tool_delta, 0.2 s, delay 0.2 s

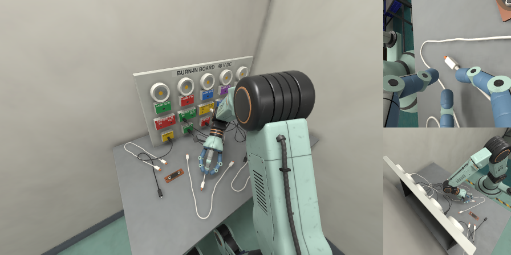R 68 489 311, -27 64 -72, 22 77 60, 26, tips 0 -21 146, 19 10 147, -18 10 147. Base. Head -31 39. Camera 1344, 0 63 78, 100 0 0

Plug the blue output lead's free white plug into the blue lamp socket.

R500503505499500500501t500501500i500500500m500500500 B500500500 E500500
